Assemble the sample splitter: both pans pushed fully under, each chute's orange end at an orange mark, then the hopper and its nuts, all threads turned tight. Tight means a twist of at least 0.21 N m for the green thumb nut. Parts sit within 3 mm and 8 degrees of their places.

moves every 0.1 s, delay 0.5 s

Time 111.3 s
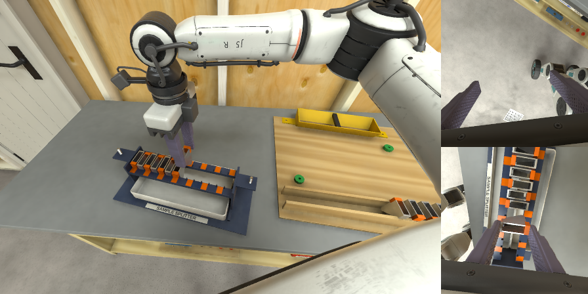C548 R481592327500600500526500597051e556524324 L387581229500600500583500555128e402510156 E483548

R499517500499500499500
R497527501499500498500e492511501
R495533502e491514501
R496530501500500500500e495514501
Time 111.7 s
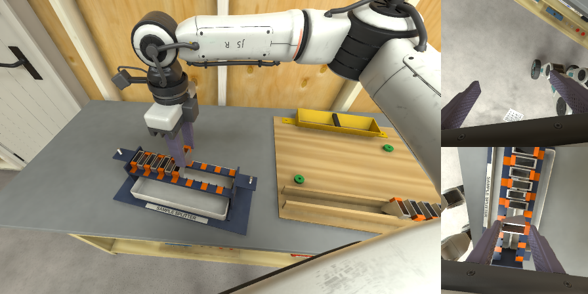C548 R481592327500600500526500597051e556524324 L387581229500600500583500555128e402510156 E483548

R498523500e498510500
R500514501500500501511 Le501502499
R500505500
hold
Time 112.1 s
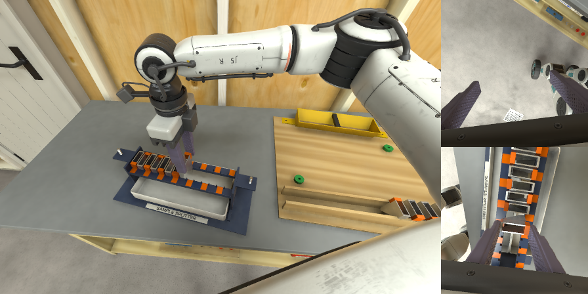C548 R480603328503600499526500597051e553530324 L387582229500600500583500555128e402510156 E483548

hold
hold
hold
R505484500
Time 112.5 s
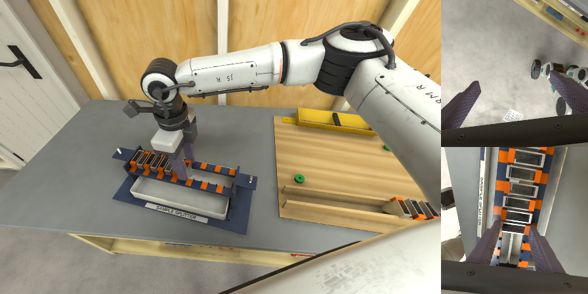C548 R479609328502600499526501597061e553532325 L387581229500600500583500555128e402510156 E483548

R513470498500500500506
R530475495
R546488493500499500500
R553498492
R554502491
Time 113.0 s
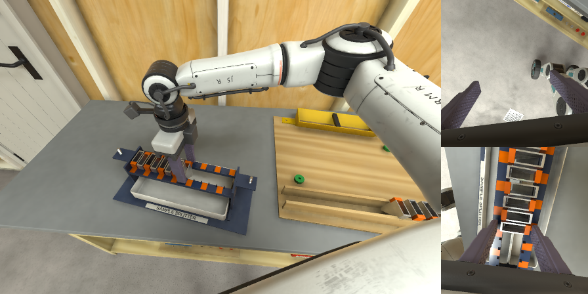C548 R480607328502600499526501597062e554530325 L387581229500600500583500555128e402510155 E483548

R554505491499499499500
R554505491
R554505491500499499500
R554505492500499500500
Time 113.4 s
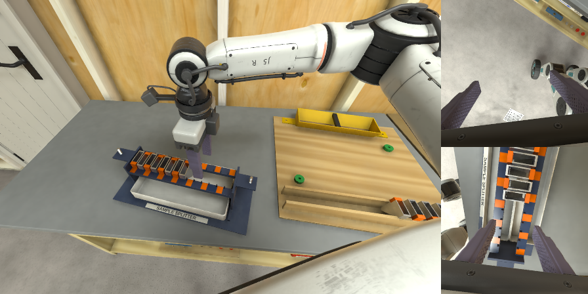C548 R500600324501600500525500597068e572526324 L387581229500600500583500555128e402510156 E483548

R554505491
R554505491499499499500
R554504491
R554504492500499499500
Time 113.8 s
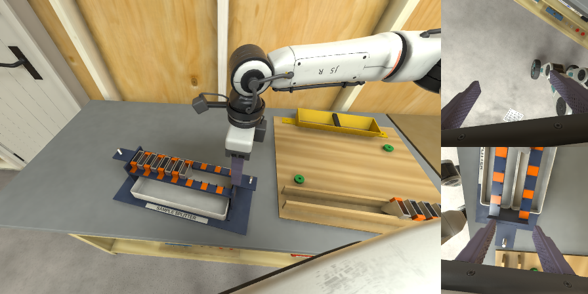C548 R524602320501600500523500597068e595528317 L387581229500600500583500555128e402510156 E483548

R554505492
R554505491500499500500
R554504492
R554504492500499499500
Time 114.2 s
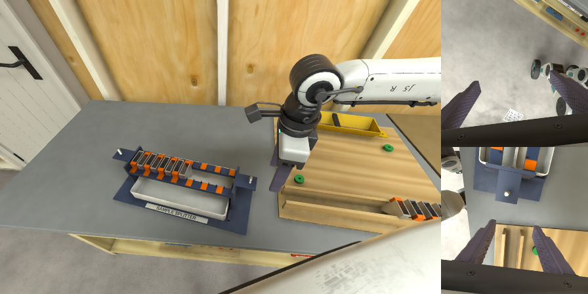C548 R548604316500600499522501598068e618533301 L387581229500600500583500555128e402510156 E483548

R554504491e515512442
R554504491500499499500
R553505492500499500500
R554505492
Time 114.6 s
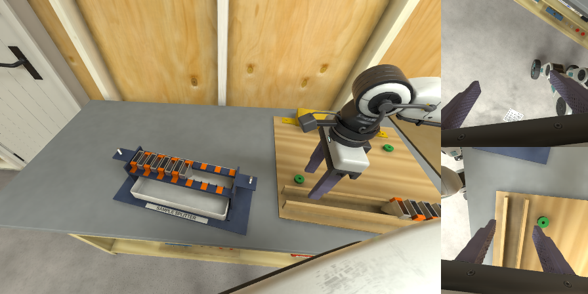C548 R572606313500600500520500598068e634537276 L387581229500600500583500555128e402510156 E483548

R554504492500499499500e498507458
R554504492e496507464
R553505492500499500500e495505470
R552505492e495502475
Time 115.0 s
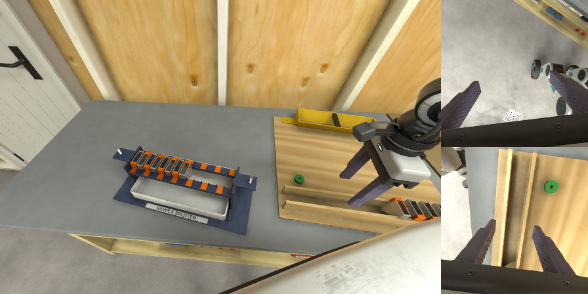C548 R596608308500600500519500598068e639542250 L387581229500600500583500555128e402510156 E483548

R550509492500499499500e496500482
R544514493e497500488
R529522496500499499500e498503494
R514526499
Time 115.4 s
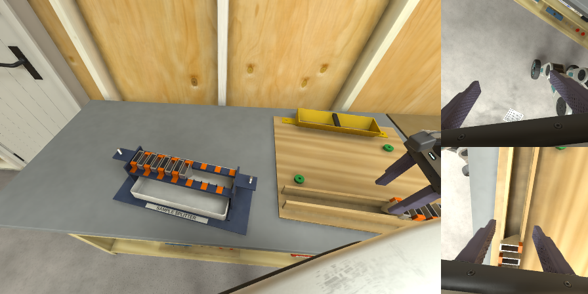C548 R616610305499600500518500598068e638545233 L387581229500600500583500555128e402510156 E483548

R505518500
hold
hold
hold
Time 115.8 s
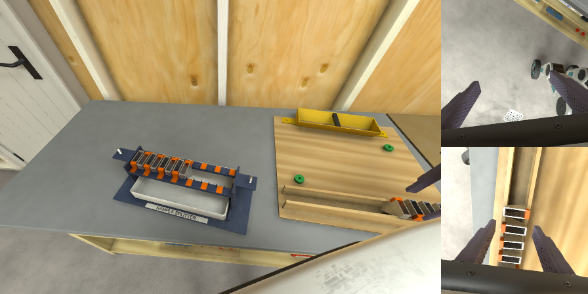C548 R635616302499600500517500599068e636545227 L387581229500600500583500555128e402510156 E483548

R500500500500500500460
R500500500500500500460
R500500500500500500460
hold
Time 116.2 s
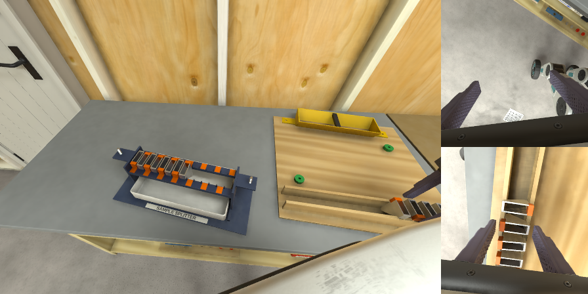C548 R636621302500600500516500599068e636546227 L387581229500600500583500555128e402510156 E483548

R500500500500500500460
R500500500500500500490
R500497500500500500490
R500482500500500500490
R498466500e500497499
R489457502e501499503
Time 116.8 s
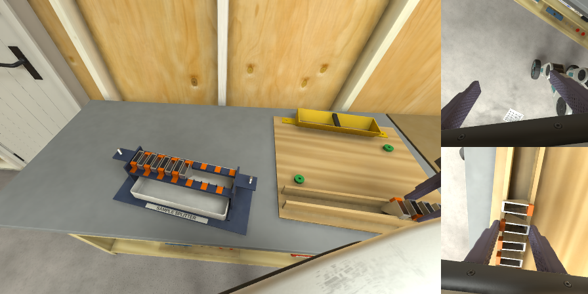C548 R636621302500600500516500599051e636546227 L387581229500600500583500555128e402510156 E483548

R479456505e503498510
R467464509499501500500e505490518
R456475511e506485522
R449484513500501500500e505489529
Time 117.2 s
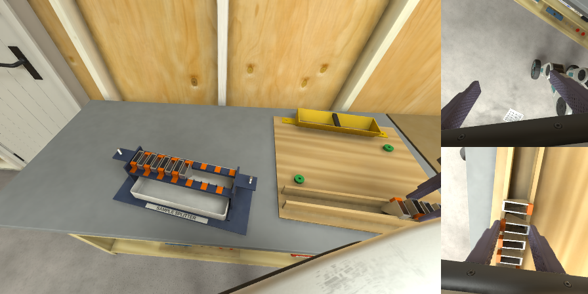C548 R636613302500600500516500599051e636545227 L387581229500600500583500555128e402510156 E483548

R447491513e504497534
R447493513500501501500
R447494512
R447494512500501501500
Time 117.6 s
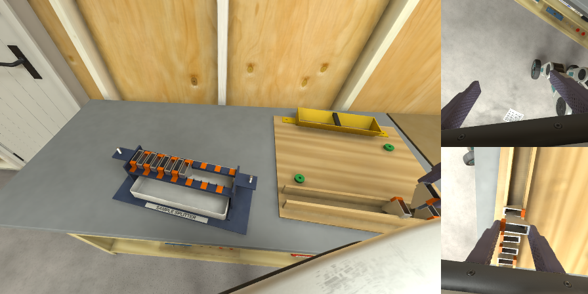C548 R622597306500600500517500598051e638541233 L387581229500600500583500555128e402510156 E483548

R447494511
R447494511501501501500
R447494510
R447493509500501501500
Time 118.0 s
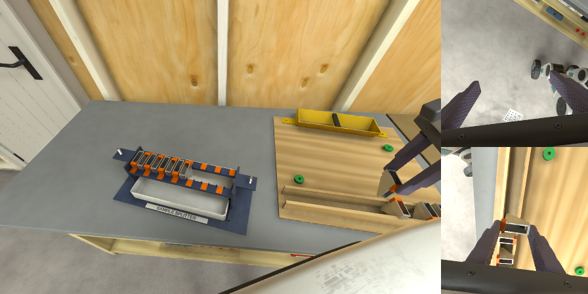C548 R599594311501600500519500598051e640539250 L387581229500600500583500555128e402510156 E483548

R446494508e474492554
R446494508500501501500e468490552
R447494507e464488548
R447493506500501500500
